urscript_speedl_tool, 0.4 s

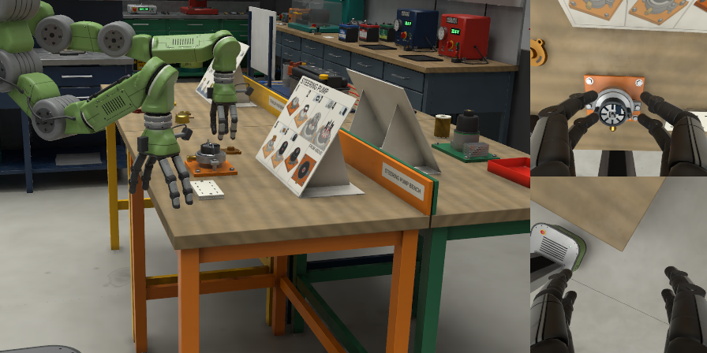R -219 484 1513, 1 100 0, 74 -1 -67, 126, tips 18 -74 147, 18 74 147, -18 74 147, -18 -74 147. L -112 474 2091, 0 100 -1, 30 -1 -95, 59, tips 19 38 147, 18 -37 147, -18 -37 147, -18 37 147. Base. Camera 589, 1 28 96, 100 -2 0

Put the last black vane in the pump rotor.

speedl(in_tool([0.000, 0.000, 0.000, 0.00, 0.00, 0.00]), a=5) # right
rq_move(0) # right
set_thumb([0.000, 0.000, 0.000]) # right
set_index([0.000, 0.000, 0.000]) # right
set_middle([0.000, 0.000, 0.000]) # right
set_ring([0.000, 0.000, 0.000]) # right
speedl(in_tool([0.001, 0.001, 0.003, 0.00, 0.00, 0.00]), a=5) # left
rq_move(136) # left
set_thumb([0.000, 0.000, 0.000]) # left
set_index([0.000, 0.000, 0.000]) # left
set_middle([0.000, 0.000, 0.000]) # left
set_ring([0.000, 0.000, 0.000]) # left
set_base([0.000, 0.000, 0.000])
